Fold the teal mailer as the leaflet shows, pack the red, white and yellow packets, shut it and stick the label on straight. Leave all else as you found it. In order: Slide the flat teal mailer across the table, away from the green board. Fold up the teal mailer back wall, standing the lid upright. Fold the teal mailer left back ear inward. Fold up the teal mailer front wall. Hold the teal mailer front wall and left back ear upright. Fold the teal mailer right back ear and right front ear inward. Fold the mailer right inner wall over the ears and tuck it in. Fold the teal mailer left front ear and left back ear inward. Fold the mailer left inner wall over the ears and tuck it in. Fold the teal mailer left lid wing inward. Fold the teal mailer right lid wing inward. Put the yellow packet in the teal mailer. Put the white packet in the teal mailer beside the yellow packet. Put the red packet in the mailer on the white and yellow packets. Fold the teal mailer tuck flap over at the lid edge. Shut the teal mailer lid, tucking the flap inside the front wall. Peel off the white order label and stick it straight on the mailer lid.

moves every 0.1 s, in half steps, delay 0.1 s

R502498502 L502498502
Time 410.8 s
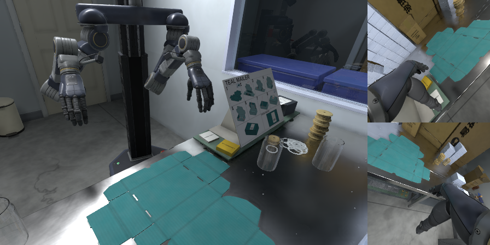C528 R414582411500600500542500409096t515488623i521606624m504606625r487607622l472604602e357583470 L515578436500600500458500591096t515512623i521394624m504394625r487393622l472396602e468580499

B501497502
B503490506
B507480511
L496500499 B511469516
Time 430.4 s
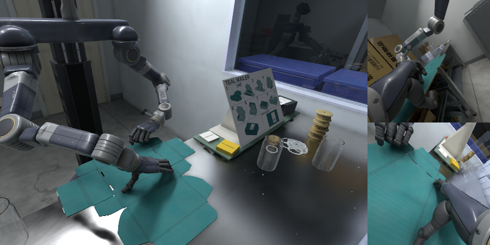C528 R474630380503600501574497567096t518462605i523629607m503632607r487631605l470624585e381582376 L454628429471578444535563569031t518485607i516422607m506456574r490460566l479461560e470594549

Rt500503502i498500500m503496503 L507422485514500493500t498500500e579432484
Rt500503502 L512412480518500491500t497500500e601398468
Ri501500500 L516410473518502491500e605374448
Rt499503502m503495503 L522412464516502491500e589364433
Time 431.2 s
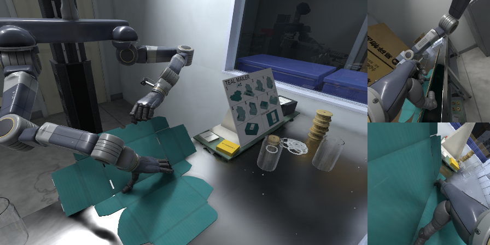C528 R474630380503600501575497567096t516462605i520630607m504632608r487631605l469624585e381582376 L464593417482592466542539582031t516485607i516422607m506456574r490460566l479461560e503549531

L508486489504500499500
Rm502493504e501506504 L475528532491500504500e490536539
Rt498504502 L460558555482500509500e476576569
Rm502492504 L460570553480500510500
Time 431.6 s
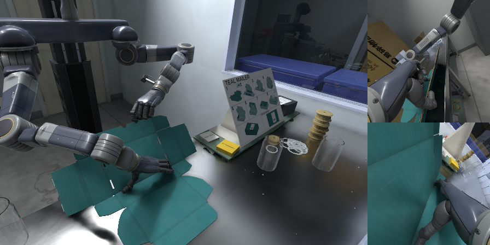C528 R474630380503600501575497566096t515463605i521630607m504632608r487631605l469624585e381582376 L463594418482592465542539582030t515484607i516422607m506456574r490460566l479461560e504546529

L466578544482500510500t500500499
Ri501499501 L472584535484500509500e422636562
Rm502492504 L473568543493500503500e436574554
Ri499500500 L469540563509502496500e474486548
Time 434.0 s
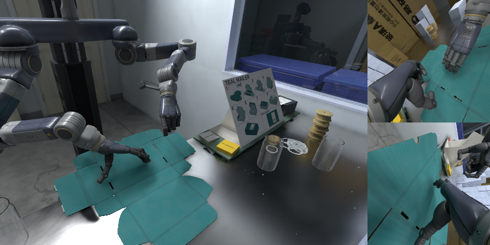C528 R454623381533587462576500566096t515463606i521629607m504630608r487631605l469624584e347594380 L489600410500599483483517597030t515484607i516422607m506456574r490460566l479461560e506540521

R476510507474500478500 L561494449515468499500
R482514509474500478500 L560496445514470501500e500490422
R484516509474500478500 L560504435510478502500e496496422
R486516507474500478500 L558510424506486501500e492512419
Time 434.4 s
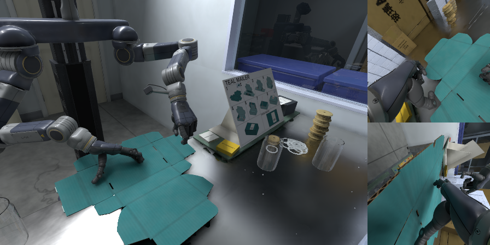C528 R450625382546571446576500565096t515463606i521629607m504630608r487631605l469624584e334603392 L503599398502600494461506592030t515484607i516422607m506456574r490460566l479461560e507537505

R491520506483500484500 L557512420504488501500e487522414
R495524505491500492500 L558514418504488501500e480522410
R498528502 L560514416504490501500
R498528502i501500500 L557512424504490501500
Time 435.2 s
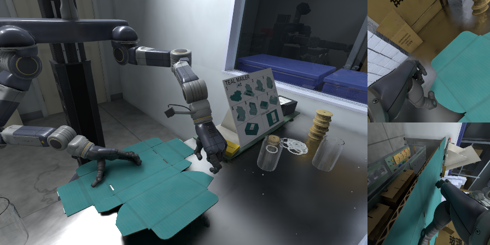C528 R448630383554558439576498565096t510463605i514631605m503630608r487631605l469624584e326607403 L522603372500600500449500586030t515484607i516422607m506456574r490460566l479461560e499545473

Rt509500501i508498502 Lt497500504m500504501r500503502l501502502
R500518498t510500501i509498502 L500500500t492507506m500500505r499499507l500499506
Rt511500501i510498503 Lt491511505m499497508r499499507l500499506
Rt512501501i511498503 Lt491513504m499497508r499498508l498499507
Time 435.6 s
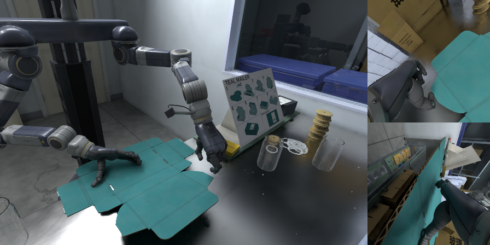C528 R449630383554558439576498565096t510464606i515631605m503630608r487631605l469624584e326607403 L523603372500600500449500586034t510488612i516422607m506458578r490461570l479461564e499545473

Rt512501501i512497503 Lt492513502m499496508r499498508l499498507
Rt513501501i513497503 Lt493512501m500496508r499497508l499498507
Ri513497503 Lt494510500m500495508r499496508l499497507
Rt513502501i514497503 Lt496507501m500495508r500496508l499496506
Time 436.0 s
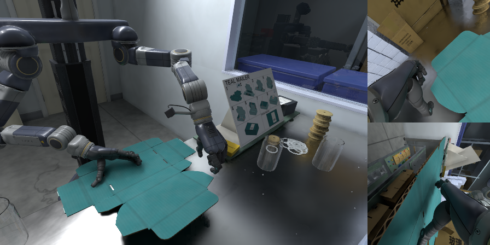C528 R449629383554558439576498565096t512463605i516630606m503630608r487631605l469624584e326607403 L523603372500600500449500586053t500505615i516421607m505453588r488458581l477459573e499545473

Ri514497503 Lt497505501m500494508r500495508l500496506
Rt514502501i515496503 Lt498505501m500493507r500494507l500495506
Rt514502501i516496503 Lt498505500m500493507r500494507l500495506
Lt498506500m500492507r500493507l500494506
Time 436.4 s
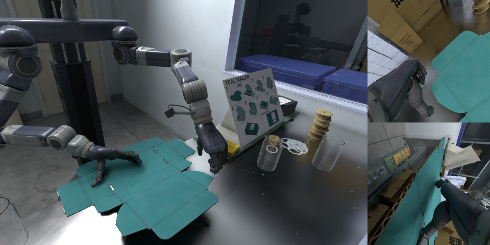C528 R449629383554558439576498565096t513463605i517630606m504630608r487631605l469624584e327607403 L523603372500600500449500586064t496512616i517421608m505446598r488451591l477454581e499545473

Ri517495504 Lt498506499m500492507r500493507l500494505
Rt514502502i517495504 L500506498t499506499m500491506r500492506l500493505
Rt514502501 L507534485t499506498m500491506r500491506l500493505
Ri517494503 L512564472500502500500t499505498m500490505r500491505l500494504
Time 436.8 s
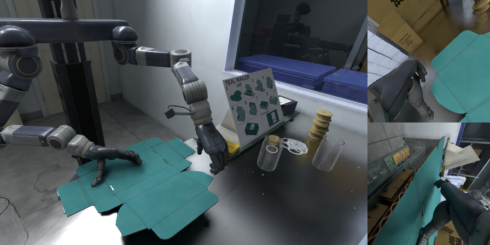C528 R449629383554558439576497565096t514463606i519630607m504630608r487631605l469624584e327607403 L523605372500600500449500586076t494520615i517420608m505437606r488442600l477445588e499545473

Ri517494503 L512572472t499505498m500490505r500490505l500495503e472542457
Ri518494503 L510562484t500504498m500489504r500490504l500497503
L497540505t500504497m500489504r500492504l500498503
Rt512502500i517494504 L483522521m501488503r500495503l500498503
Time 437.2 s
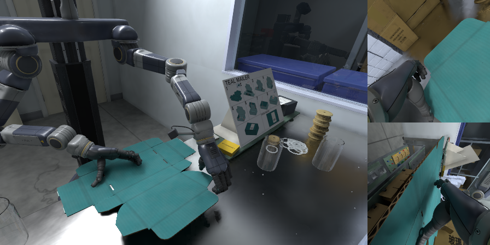C528 R449629383554558439576497565096t515463606i520630606m504630608r487631605l469624584e327606403 L525619367500600500450500586086t493524614i517421608m504425612r488429606l477439593e494554465

L478500526m501491503r500497503l500498503
L476482526t500501500m501494503r500497503l500497503
Rt511501500i518493504 L481460525500502502500t499501500m501496503r500497503e521466529
L483440525499504504500t499501500m501496503r500497503l500497502
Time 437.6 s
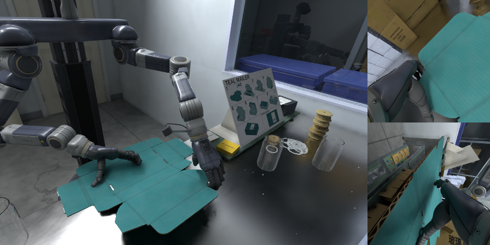C528 R449629383554558439576497565096t515463606i520630607m504630608r487631605l469624584e326606403 L520618373500600500450500586094t493527612i517422608m504414617r488424611l476436597e498553472

L477422534496510511500t500501499m500496502r500497503l500497502
Rt510501500 L471414543492518517500m500496502r500496503l500497502
L469418551492526519500m501496502r500496502l500498502
L466428554494530519500m501496502r500496502l500498502e519496565
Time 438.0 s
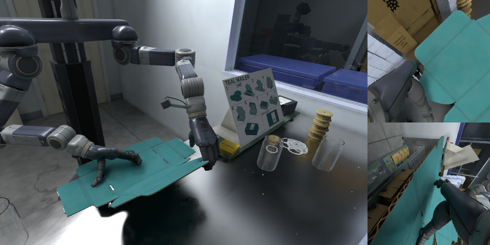C528 R449629383554558439576496565096t514463606i521630607m504630608r487631605l469624584e327606403 L514601380491600496459500591096t493527612i516421608m503408620r488419615l476433600e504545483

Rt509501500i518493504 L469446553497534514500m501496502r500496502l500497502e514500552
L472462547499538506500m501496502r500497502l500497502e508506538
Ri518492504 L472472545500540502500m501496502r500496502l500497502e506508532
L473476543500538500500m501496502r500496502l500497502e504506529
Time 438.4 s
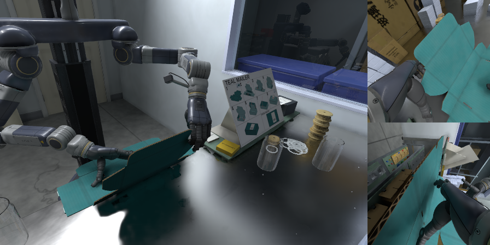C528 R449629383555558439576496565096t514463605i521630607m504630608r487631605l469624584e326606403 L507590392483599497485500599096t493527611i516421608m503403623r488414617l476429602e507545495

Rt509500500 L473482543500538500500m501496501r500496502l500497501
L475488542500538500500m501496501r500496502l500496501
L475496540500538500500m501496501r500496501l500496501
L476502538500538498500m501496501r500496501l500497501
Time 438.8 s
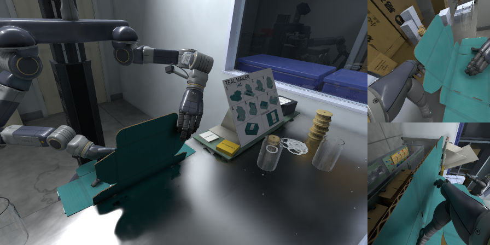C528 R449629383555558439576496565096t514463605i521630607m504630608r487631605l469624584e326607403 L501586401484599502514501599096t493527611i516421608m503397624r488409620l476424604e507547501

Rt508501500 L476506536499536494500r500495501l500497501e500510510
L479510532498536491500r500496501l500497501e500508510
L477512530496536491500r500496501l500497501e500510510
L478516528496536491500r500496501l500497501e500512510
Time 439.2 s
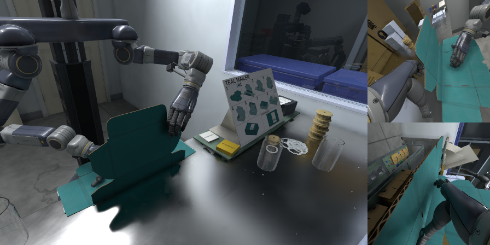C528 R449629383555558440576495565096t513463605i521630607m504630608r487631605l469624584e326606403 L496588409490599504541500591096t493527611i516421607m503394625r488403621l476420606e507550504

L479520522496536491500r500495500l500497501
L476528516494536491500r500495500l500496500
L471538510493536493500r500495500l499496500
L467548510495534495500r499496500l499496500
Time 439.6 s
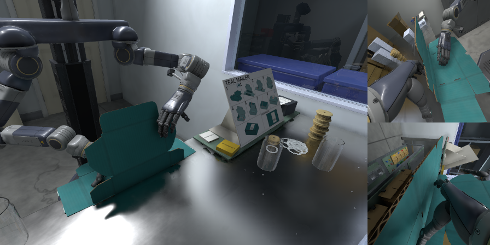C528 R449629383555558440576495565096t513463605i521630607m504630608r487631605l469624584e326607403 L492593413498600501565501576096t493527611i516422607m503394625r488396622l476416607e507554506

L465556513499524496500
L466558516500514498500r500499500l500497500e494526507
L474548515l500497500e496520511
Ri517493504 L483536513500502500500m502500500l500497500e496520511
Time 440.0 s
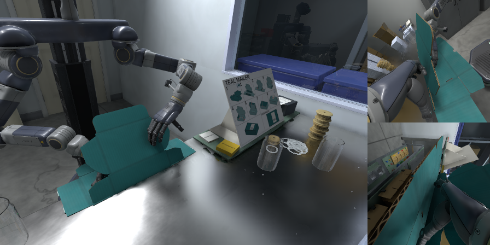C528 R449629383555558440576495565096t513463605i521630607m504630608r487631605l469624584e326606403 L484605416500600500576500565096t493527611i516422607m503394625r487393622l475411607e506561506

L492520509m503500500l500497500e498510508
Lm505500501l499497500
Rl499501498 Lm507501502l499496499
Rt510501501i519493504 Lm508502502l499496499
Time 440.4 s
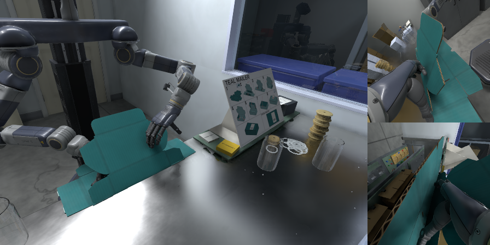C528 R449629383555557439576496565096t513463605i520630607m504630608r487631605l470624584e326607403 L483608417500600498576501565096t493527611i516422607m502393625r488393622l474407607e505564508

Rt510501500 Lm508503502l499496499
Ri520493503 L500502500504502499500l500497499
L526482483504496499500m507504501l500496499
L554462468504488499500m506505500l499496498
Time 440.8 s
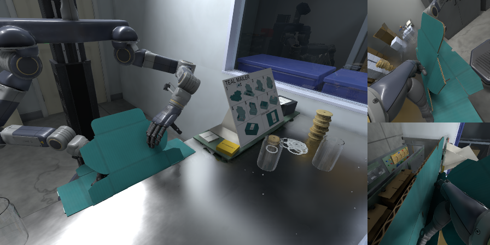C528 R449629383555557439576496565096t513463605i520630607m504630608r487631605l470624585e326606403 L484607416499600499575501566096t493527611i517423607m505392626r488393622l473402605e505564508

L569462471502476498500m503506500l499496498
Ri519492504 L569476484500466498500m500503499l499497498e504478501
Ri519492504l499502498 L558486485500462498500m498499500l500499500e504478509
Rt510501500 L547492481500462500500m498498500
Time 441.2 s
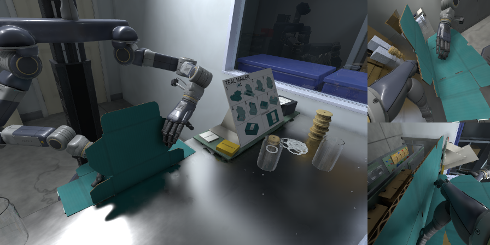C528 R449629383555558439576496565096t514463605i521630607m504630608r487631605l470623585e326606403 L499600411500600500560500580096t493528611i517423608m506397625r488393622l472397603e506559505

L541498480502462502500m499498500l500500501
L539502481501464504500l500499499
L538508485503464507500
L535510491502464509500e500498498
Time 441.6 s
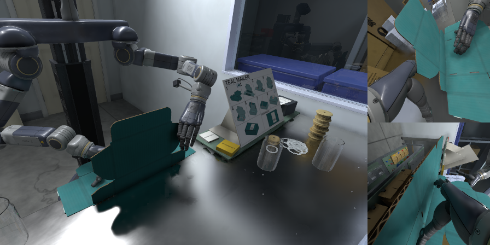C528 R449629383555558439576496565096t514463605i521630607m504630608r487631605l469625583e326607403 L508600407497600501535500594096t493527611i517422608m503394625r488393622l473398604e507557505

L532512494502464509500m501500500e500494508
L527514499500466510500
L520516504500466510500
L515518505500466508500
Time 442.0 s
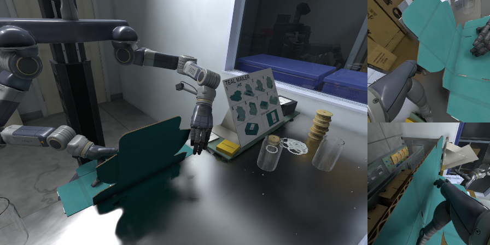C528 R449629383555558439576496565096t514463605i522630607m504630608r487631605l469625583e326607403 L514603406489599500508500600096t493527611i517422608m503394625r488393622l473399604e507557506

Ri518492504 L515518505500466508500
Ri518492505 L513518507500468508500
L507510504499480504500
hold
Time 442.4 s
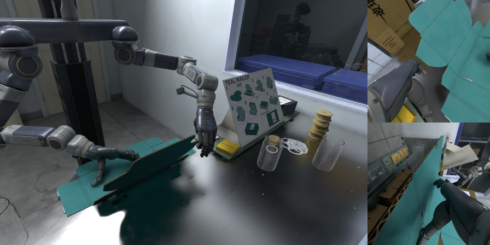C528 R449629383555558439576495565096t514463605i522630607m504630608r487631605l469625583e326607403 L517607408483598497483500599096t493527611i517422608m503394625r488393622l473399604e506558510

Rt510500500
Ri517492504
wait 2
L500502500
hold
Rt509501500
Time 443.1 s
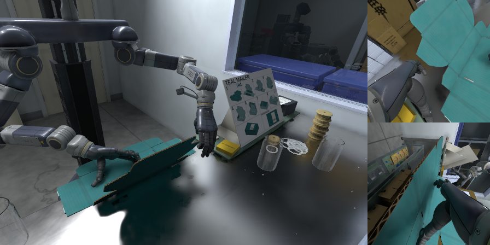C528 R449629383555558440576495565096t514463605i521630607m504630608r487631605l469625583e326606403 L517607408483598497483500598096t493527611i517422608m503394625r488393622l473399604e506558511

Ri517493503
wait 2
L491518502502490498500t522477513m501547485r500546492l502532505e501492506
L480538506503482496500t522473513m503563450r502568461l506559487e500496512
L476544507501480496500m503548450r503553443l507557458e499500516
Rt508501500 L476544507501478496500t505486503l503526452
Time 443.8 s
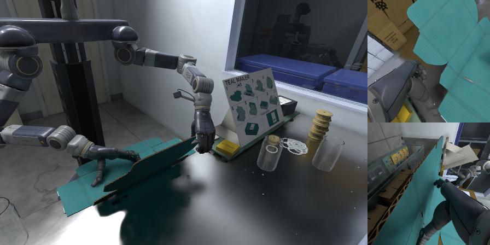C528 R449629383555558440576496565096t514463605i521630607m504630608r487631605l469625583e326606403 L515611408484599497476499597064t510511622i517422607m504442606r488442611l475435608e506558512

L474542507501480496500
L472540507501484496500t500496497l500498491
L472540507501484496500t500494492
L472538507501484496500t501489484
